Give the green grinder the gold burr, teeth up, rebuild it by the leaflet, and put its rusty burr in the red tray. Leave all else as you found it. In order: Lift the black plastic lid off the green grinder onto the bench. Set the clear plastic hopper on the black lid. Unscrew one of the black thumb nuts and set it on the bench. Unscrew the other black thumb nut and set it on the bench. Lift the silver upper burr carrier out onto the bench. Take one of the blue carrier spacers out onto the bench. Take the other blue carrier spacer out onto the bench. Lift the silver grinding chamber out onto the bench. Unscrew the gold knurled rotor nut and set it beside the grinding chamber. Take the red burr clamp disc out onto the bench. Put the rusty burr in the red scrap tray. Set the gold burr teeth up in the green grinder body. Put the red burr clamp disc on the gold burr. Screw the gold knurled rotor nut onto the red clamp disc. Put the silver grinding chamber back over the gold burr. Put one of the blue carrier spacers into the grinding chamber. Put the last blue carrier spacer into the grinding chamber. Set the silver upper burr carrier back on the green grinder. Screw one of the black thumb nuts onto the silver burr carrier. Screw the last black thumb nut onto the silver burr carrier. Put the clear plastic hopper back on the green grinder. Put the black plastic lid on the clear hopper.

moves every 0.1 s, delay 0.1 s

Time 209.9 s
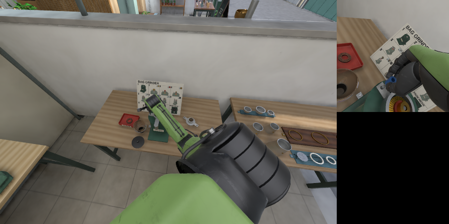C553 R463661376497600502466497594008t515534624i524556625m506558625r489542556e520629298 E460553

R499505499
R500505499
R500506500
R500506500
R500506500
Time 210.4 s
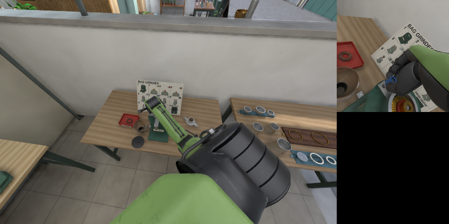C553 R463664376497600502465497594008t515534624i524556625m506558625r489542556e520630297 E460553

R500506499
R500506499500499500500
R500506500
R500506500
R500505500
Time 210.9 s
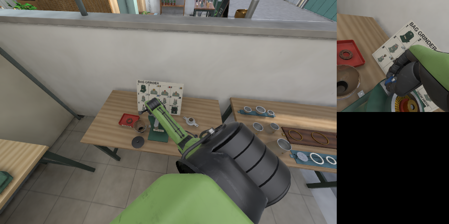C553 R463667376497600502464497593008t515534624i524556625m506558625r489542556e521630297 E460553

R500505500
R500505499
hold
R500501500
R500499500
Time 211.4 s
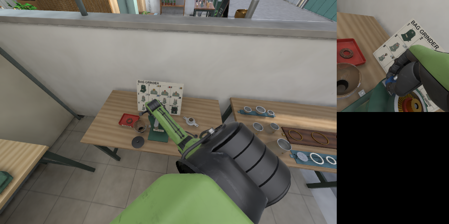C553 R463669376497600502464497593008t515534624i524556625m506558625r489542556e521630296 E460553

hold
hold
hold
hold
hold
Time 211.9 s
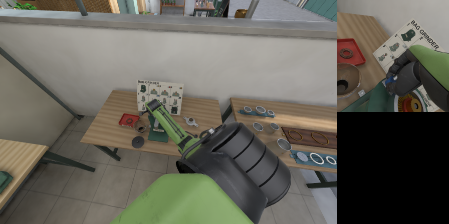C553 R463669376497600502464497593008t515534624i524556625m506558625r489542556e521630296 E460553

Rt501508498i499495498m500496498
Rt500501500i500499500m500499500
Rt500499500i500501500m500501500
Rt500498500i500503500m500503500
R500499499t500497500i500504500m500504500
